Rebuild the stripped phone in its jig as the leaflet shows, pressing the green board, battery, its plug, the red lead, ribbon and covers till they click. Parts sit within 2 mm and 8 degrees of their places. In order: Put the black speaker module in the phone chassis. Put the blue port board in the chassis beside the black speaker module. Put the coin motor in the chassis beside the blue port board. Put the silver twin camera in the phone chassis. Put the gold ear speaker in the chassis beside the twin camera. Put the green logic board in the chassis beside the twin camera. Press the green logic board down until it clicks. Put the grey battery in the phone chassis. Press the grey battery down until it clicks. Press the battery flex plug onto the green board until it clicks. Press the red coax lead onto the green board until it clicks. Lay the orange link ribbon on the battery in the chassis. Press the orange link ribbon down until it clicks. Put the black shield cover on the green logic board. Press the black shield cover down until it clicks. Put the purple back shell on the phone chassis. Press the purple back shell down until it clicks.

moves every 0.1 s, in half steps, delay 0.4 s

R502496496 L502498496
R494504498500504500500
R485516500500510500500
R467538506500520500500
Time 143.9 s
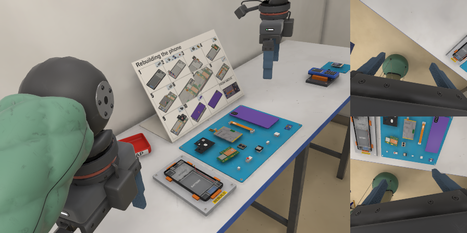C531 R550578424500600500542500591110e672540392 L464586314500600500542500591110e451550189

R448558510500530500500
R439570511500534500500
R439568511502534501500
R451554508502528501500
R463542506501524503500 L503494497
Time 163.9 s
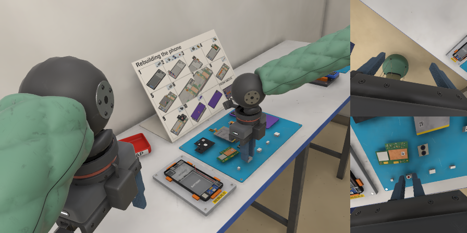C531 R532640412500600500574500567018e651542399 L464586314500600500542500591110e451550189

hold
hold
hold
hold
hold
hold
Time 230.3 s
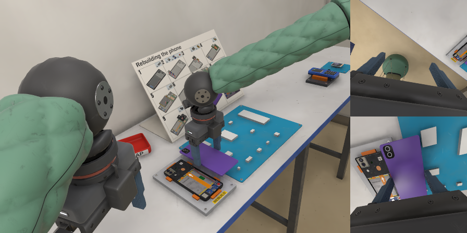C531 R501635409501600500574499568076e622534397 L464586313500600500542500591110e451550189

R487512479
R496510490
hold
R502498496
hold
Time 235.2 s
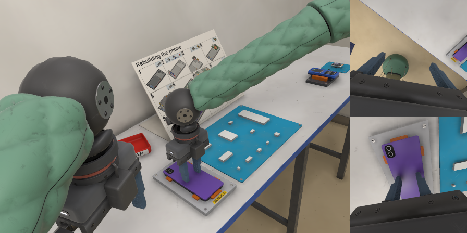C531 R490638396500600500573500568035e607530394 L464586313500600500542500591110e451550189

R503526499
hold
hold
R503506499
R503482497
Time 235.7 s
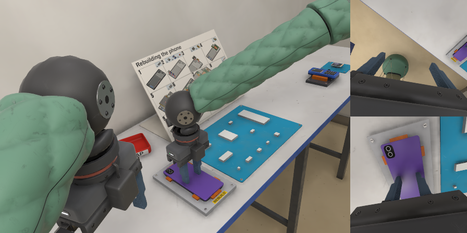C531 R490639396500600500573500568035e606531394 L464586313500600500542500591110e451550189

R509446495
R518410488
R534396477
R546408469502500501540
R544428473500500500540
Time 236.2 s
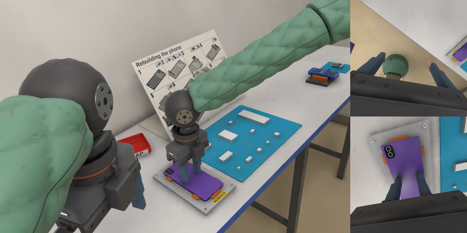C531 R490638396500600500573500568035e606531394 L464587314500600500542500591110e451550189

R537448479500500500540
R525466487499500497540
R515476491501500498540
R507486494500500500533
R504492495500500500500
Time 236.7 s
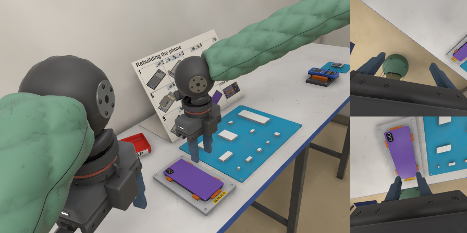C531 R499616391499600500573500568048e620524392 L464586313500600500542500591110e451549189

hold
hold
hold
hold
hold
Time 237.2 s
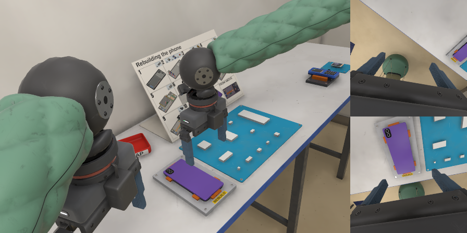C531 R502612389500600500573500568109e625523391 L464586313500600500542500591110e451550189

hold
R502496496
hold
R502496496
hold
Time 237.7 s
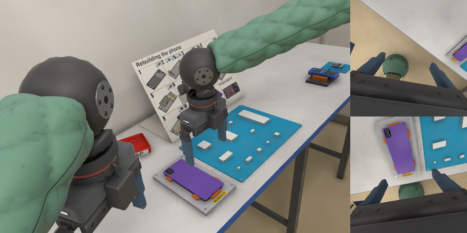C531 R502612390500600500573500568109e625523391 L464586314500600500542500591110e451550189

hold
hold
hold
hold
hold
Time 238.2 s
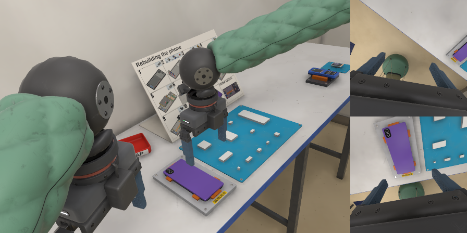C531 R502612390500600500573500568109e625523391 L464586314500600500542500591110e451550189

done
